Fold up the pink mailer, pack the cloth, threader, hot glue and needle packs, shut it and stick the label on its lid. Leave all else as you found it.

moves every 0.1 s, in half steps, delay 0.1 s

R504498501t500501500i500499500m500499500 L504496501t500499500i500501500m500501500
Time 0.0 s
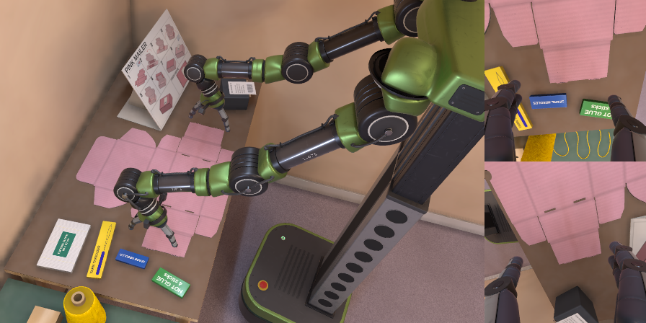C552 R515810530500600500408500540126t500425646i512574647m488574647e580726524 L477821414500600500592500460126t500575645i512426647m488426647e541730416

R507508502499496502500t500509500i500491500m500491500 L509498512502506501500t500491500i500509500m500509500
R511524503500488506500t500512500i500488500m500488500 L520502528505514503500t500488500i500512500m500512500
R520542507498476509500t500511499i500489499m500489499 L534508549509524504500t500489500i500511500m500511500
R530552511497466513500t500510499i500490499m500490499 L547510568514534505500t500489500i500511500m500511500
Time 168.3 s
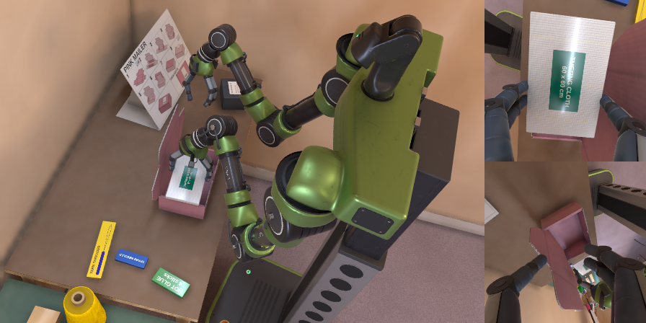C552 R503777523501588452585474454055t500464645i512536646m488536647e570775496 L501800462495599490401496513103t500559646i512439647m488439646e550780393

L509576593493508496500t500485502i500516502
L504572567495506495500i500515502m500511502
L501574539
L500580516t500482501i500516501m500512501
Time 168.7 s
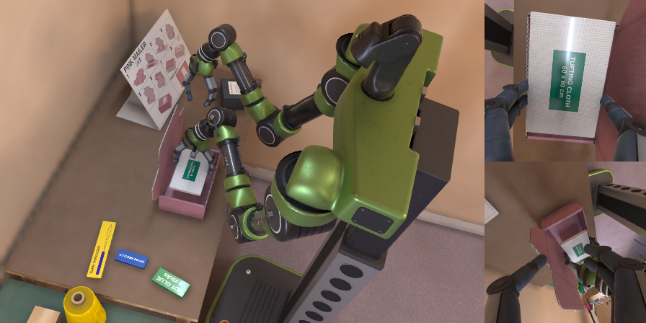C552 R503777524501588452585474454055t500464645i512536646m488536647e570775496 L504814480498599484402501518104t500560646i512440647m488439646e548776405

L499584502t500481501i500518501m500514501
L500584498t500480501m500514502
L500582498t500482501
L501574498t500483502i500517502m500512502
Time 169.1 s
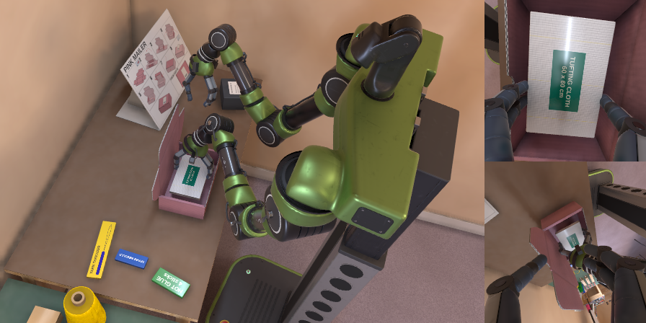C552 R503777523501588452585474454055t500464645i512536646m488536647e570775496 L503827482499599484402502518103t500559646i512440647m488439646e547775406

L501560498t500484502i500516502
L501546498t500485502m500511502
L501532498
L501522498t500482501i500517501m500512501
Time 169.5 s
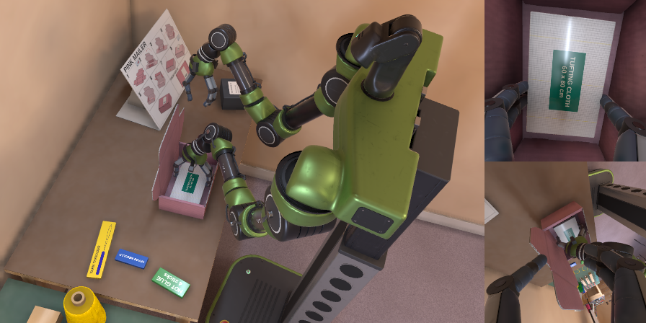C552 R503777524501588452585474454055t500464645i512536646m488536647e570775496 L503838482499599484402502519104t500560646i512440647m488439646e547775406

Lt500480501i500518501m500513501
Lm500514501
Lt500484502i500517502m500512502
Lt500486502i500515502m500511502
Lm500510502
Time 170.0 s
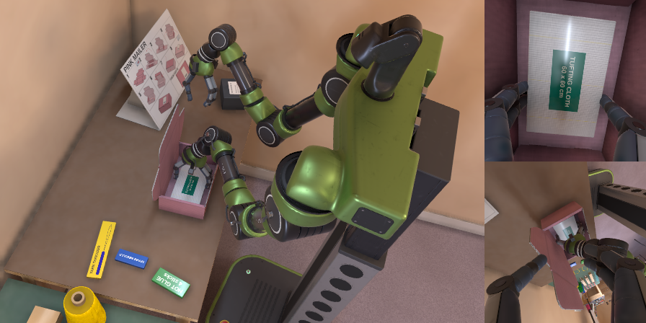C552 R503777523501588452585474454055t500464645i512536646m488536647e570775496 L503841482499599484402502519104t500560646i512439647m488439646e547775406

Lt500489501i500511501m500507501
Lt500496501i500504501m500502501
Lt500501500i500499500m500499500
Lt500502500i500498500m500498500
Lt500502500i500497500m500497500
Lt500503500i500496500m500496500
Lt500506500i500496500m500495500
Lt500506500i500498500m500496500
Lm500498500
